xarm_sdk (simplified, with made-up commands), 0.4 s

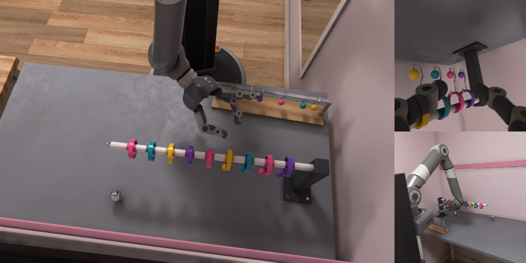R 623 -27 959, 67 54 -51, -51 84 20, 35, tips 0 -30 176, 30 120 161, 0 28 178, -30 123 158. Base. Camera 957 -191 1784, -37 7 -92, 20 98 0
arm.set_servo_cartesian([622.9, -27.1, 959.4, 158.2, 56.8, -167.1])
arm.set_gripper_position(193)
arm.move_thumb(0.0, -30.1, 175.9)
arm.move_index(30.3, 120.3, 160.9)
arm.move_middle(0.0, 27.7, 178.3)
arm.move_ring(-30.3, 123.1, 158.5)
base.move(0.0, 0.0, 0.0)

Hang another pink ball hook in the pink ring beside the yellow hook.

arm.set_servo_cartesian([580.2, 6.0, 964.3, 161.2, 44.5, -145.4])
arm.set_gripper_position(192)
arm.move_thumb(0.0, -30.6, 175.5)
arm.move_index(30.3, 123.3, 157.9)
arm.move_middle(0.0, 27.8, 178.3)
arm.move_ring(-30.3, 124.0, 158.1)
base.move(-0.3, 0.0, 0.0)
